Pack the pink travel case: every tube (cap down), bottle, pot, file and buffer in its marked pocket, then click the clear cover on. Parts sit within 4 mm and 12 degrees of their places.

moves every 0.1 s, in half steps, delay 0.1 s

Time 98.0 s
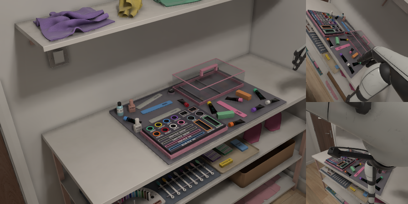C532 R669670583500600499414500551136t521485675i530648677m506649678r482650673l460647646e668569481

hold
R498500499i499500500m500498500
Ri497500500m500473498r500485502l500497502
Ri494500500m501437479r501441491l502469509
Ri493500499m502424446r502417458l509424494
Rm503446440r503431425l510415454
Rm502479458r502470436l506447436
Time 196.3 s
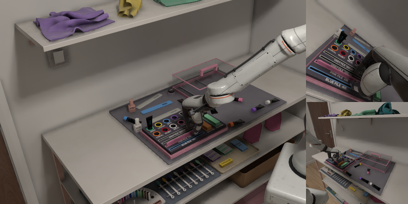C532 R532712543500600510452492587008t521546676i522589678m509560599r486557586l469556579e629585488

Ri500496500m500500503r500501505l501500502
Rt500502500r500500503l501500502
Rm500501502r500500503l500500502
R500486500m500501502l500500502
R500464500m499501502
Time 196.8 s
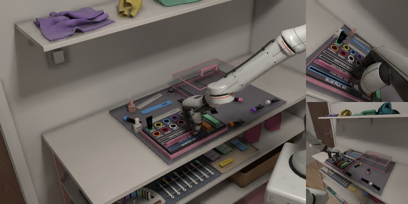C532 R532712543501600510452492587002t521549677i522584678m509560603r486557593l469557582e629585488

R502448501m499501502l501499502
R502448501
R502464501
R500482500
hold
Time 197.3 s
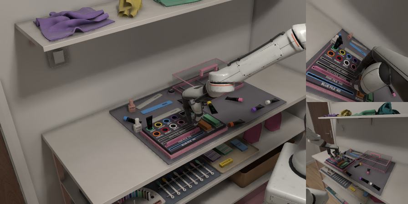C532 R532701543500600510452491587002t521549677i522584678m509561606r486557594l470555584e636585486

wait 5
R501500498
hold
hold
hold
B497497500
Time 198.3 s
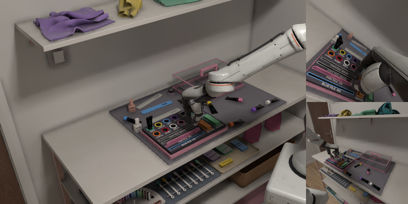C532 R532701543500600510452492587002t521549677i522584678m509561606r486557594l470555584e636585486

B488490500
R503498502 B476480500
B466471500
B460466500
B459466500
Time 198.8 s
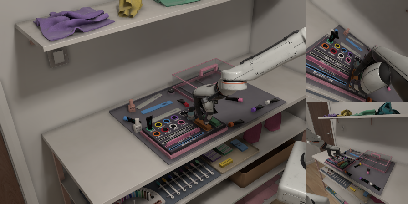C532 R547701545501600510452492587002t521549677i522584678m509561606r486557594l470555584e648585488

B464470500
B473478500
B485488500
hold
hold
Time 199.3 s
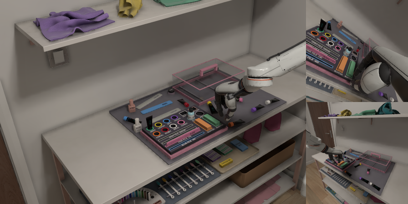C532 R566700548500600510452491587002t521549677i522584678m509561606r486557594l470555584e670585491

hold
hold
hold
R516504517497500501500t500495500i499505500
R531510533t500489500i499511500
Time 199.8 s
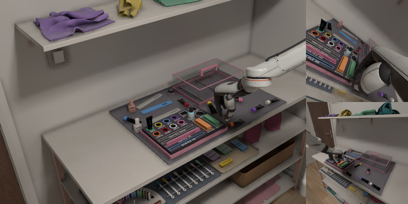C532 R565701549500600510452492587002t521549677i522584678m509561606r486557594l470555584e669585491

R547516550495498501500t500485500i499515500
R555520559493498503500
R559520561493498503500t500495500
R553516555496498502500
R541512544497500501500
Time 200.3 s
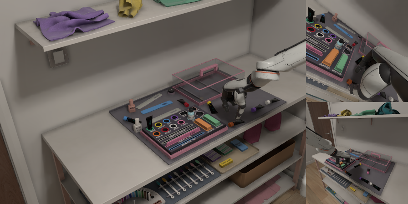C532 R578706562499600503450497586025t521534677i522599678m509562606r486557594l470555584e672585489

R529508529
R515504514
hold
R502498501
R502498501500500500500
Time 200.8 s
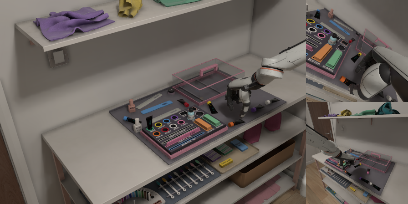C532 R583708567499600502450497586025t521534677i522599678m509562606r486557594l470555584e672585489

hold
hold
R495520492500498500500
R488542486500496500500
R489552487500496500500
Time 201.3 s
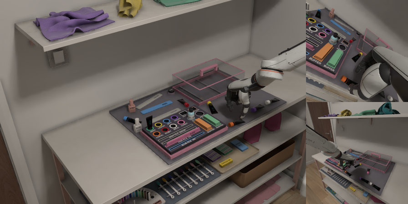C532 R583711566499600502449498586025t521534677i522599678m509562606r486557594l470555584e671585490

R495548492
R499540497
R501530498
R501514498
hold
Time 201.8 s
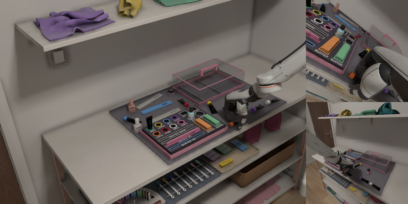C532 R581722565499600502448498585025t521534677i522599678m509562606r486557594l470555584e663585496

hold
hold
R502502501
R502504501
hold
hold
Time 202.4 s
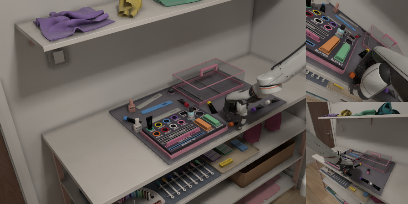C532 R581722565498600502448497585025t521534677i522599678m509562606r486557594l470555584e662585496

Rt500505500i499498500
Rt500508500i499496500
hold
Rt500506500i500495500
Rt500505500i500494500
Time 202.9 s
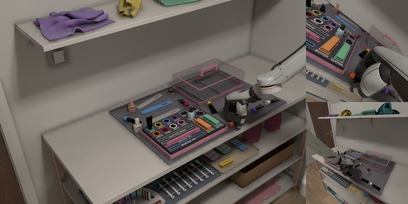C532 R581722565498600502448497585017t521540677i521598678m509561605r486557594l470555584e662585496

Rt500504500i500494500
Rt500505500i500493500
Rt500505500i501492500
Rt500505500i502491499
Rt500505500i502490499
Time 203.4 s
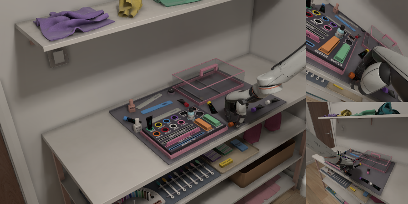C532 R581722565498600503448497585008t521548677i521593679m509561605r486557594l470555584e662585496

Rt500502499i501494499
Rt500507497i500491497m500500498r500500499l500500499
Rt501514495i501484495m500500495r500500496l500500496
Rt502521493i503479493l501501496
Rm500500495r500500496l501501496
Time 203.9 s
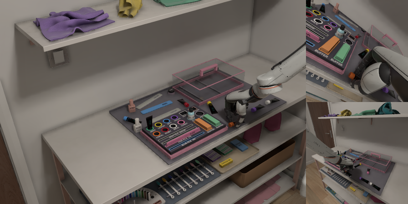C532 R581722565498600502448497585003t521550676i522587678m509562604r486557592l470556583e662585496

Rm500500495r500500496l501501496
Ri503481494r500500496
Rm500500496r500501496l500501497
Rm500500496r500501496l500501497
R501502498
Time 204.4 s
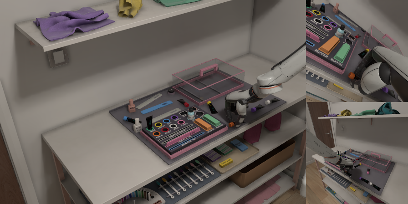C532 R581722565498600502448497585003t522550676i523586678m509562597r486557586l470557577e662585496

R500486500m500500496r499501496l500501497
R499468506500502500500m500500496
R484452530500512500500
R470446557498524499500m500502498r500502498l500501499
R459448576498534499500
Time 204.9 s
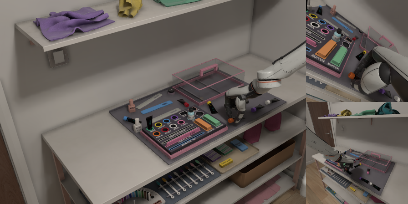C532 R580716568498600503451497587003t521550676i523586678m509562590r486558581l469559573e665585494

R455452583501538498500
R454454584501540498500
R453452586503542499500
R453458586503546499500
R452462588503550499500
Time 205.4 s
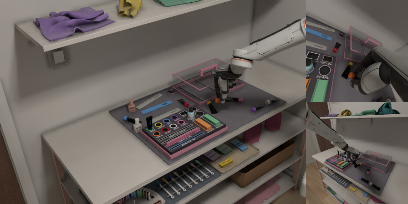C532 R568703590499600501485499599004t521550676i523586678m509564589r486560580l469560572e651588504

R453470586503552499500
R452474583503554499500
R456484574503554499500
R462494566504550498500
R470504554503540499500
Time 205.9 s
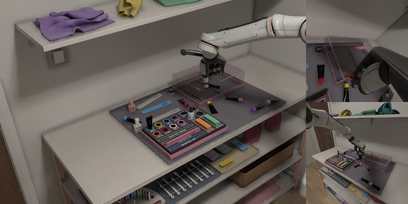C532 R555695612500600501533499594004t521550676i523586678m509564589r486560580l469560572e628600520

R483520532503522499500
R494526513503508499500
hold
hold
hold
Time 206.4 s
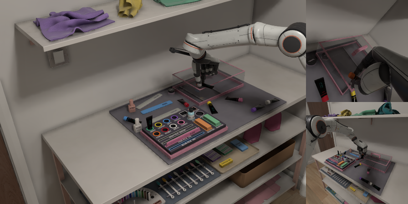C532 R550699620502600502551498586004t521550676i523586678m509564589r486560580l469560572e618611528

Rt503518495i502484495r500501500
Rt501507498i501493498
Rt500499500i500501500r500499500
Rt500499500r500499500
Rt500498500i500501500
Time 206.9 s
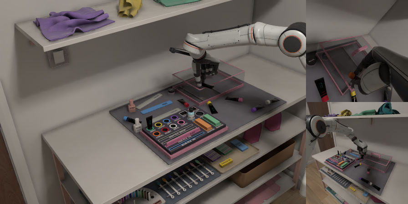C532 R550699620501600502551498586005t522549677i523587679m509564589r486560580l469560572e618611528

Rt500498500i500502500
Rt500495500i499504500m500500501l500500501
Rt500490500i499508500m500501505r500497504l500500504
Rt500492500i499505500m500498509r500498509l501497507
Rt500494500i499502499m500495508r500499507l501497508
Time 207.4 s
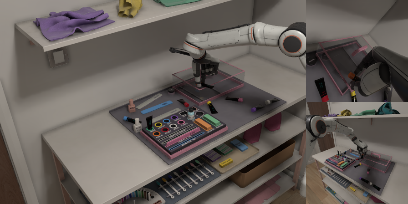C532 R550699620501600502551497586013t521544677i522593679m509564591r486559581l468559574e618611528

R501500498t500495500m500498508r500500504
Rt500495501m500500507r500500503
Rt500494501m500502505l501500502
Rm500501503r500500503l501500502
R501498498t500494501r500500503
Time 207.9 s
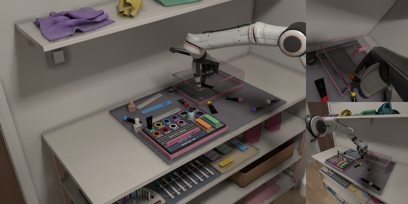C532 R551699620501600502551497586016t521541676i521595678m509561604r486557590l469556582e618611528

R507478497496504502500t501493501r500500503l500499502
R516454496492510505500
R548462494483524513500t501500500
R582494491469542524500t500503500
R598512489464552532500t499504500
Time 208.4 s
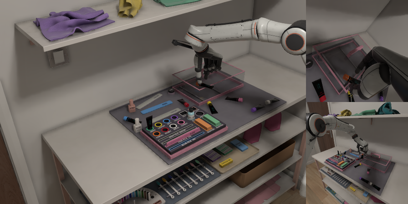C532 R555693619496600496559506581023t522534677i521595678m509562605r486557593l469555585e622609528

R595516485467552536500
R589518481470552538500
R579520478473552540500
R568522476479552543500
R559524475482554545500
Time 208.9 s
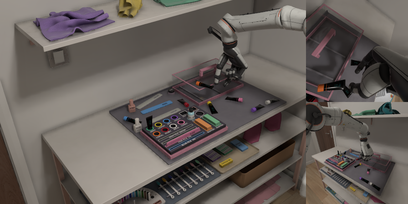C532 R576697613456587480578549538019t521538677i521595678m509562605r486557593l469555585e641599529

R543522475488554547500
R527520474493552547500
R509516477498550546500
R491512483503548542500
R480508486504542535500
